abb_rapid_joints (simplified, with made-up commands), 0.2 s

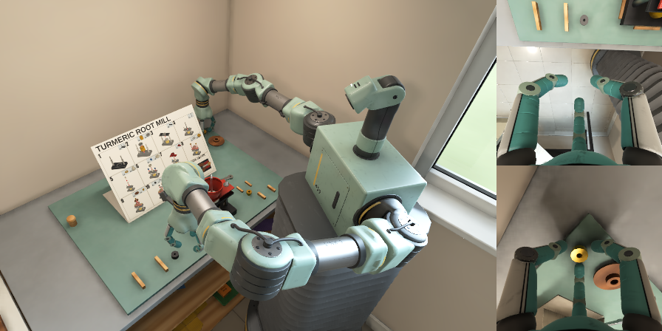R joints 81 76 -110 40 -92 83 -18, 340 -758 29, -1 0 -100, -70 71 0, 42, tips 0 -29 146, 25 15 146, -25 15 146. L joints 106 12 -100 89 -105 101 -74, 498 3 222, 0 0 -100, -46 -89 0, 41, tips 0 28 147, 25 -14 147, -25 -14 147. Torso joints 380. Base. Camera 527 547 986, -23 -71 -67, -96 26 6
T_ROB_R: MoveAbsJ [80.6,76.1,-110.3,39.9,-92.1,82.6,-17.7], v10, fine, tool0;
T_ROB_R: g_MoveTo 42.1;
T_ROB_R: Set_thumb [0.0,-29.4,146.4];
T_ROB_R: Set_index [25.2,14.7,146.4];
T_ROB_R: Set_middle [-24.6,14.5,146.5];
T_ROB_L: MoveAbsJ [106.2,12.3,-100.1,88.7,-105.2,101.0,-74.4], v10, fine, tool0;
T_ROB_L: g_MoveTo 41.4;
T_ROB_L: Set_thumb [0.0,28.4,146.6];
T_ROB_L: Set_index [25.1,-14.4,146.6];
T_ROB_L: Set_middle [-24.9,-14.4,146.7];
Set_torso [379.7];
Set_base [0.0,0.0,0.0];

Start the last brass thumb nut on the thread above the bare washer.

T_ROB_R: MoveAbsJ [80.5,76.0,-110.3,39.7,-92.0,82.7,-17.8], v10, fine, tool0;
T_ROB_R: g_MoveTo 39.9;
T_ROB_R: Set_thumb [0.0,-26.8,146.4];
T_ROB_R: Set_index [23.3,13.7,146.4];
T_ROB_R: Set_middle [-22.8,13.2,146.5];
T_ROB_L: Set_index [25.1,-14.3,146.5];
T_ROB_L: Set_middle [-24.8,-14.2,146.6];
Set_base [0.0,0.1,0.0];
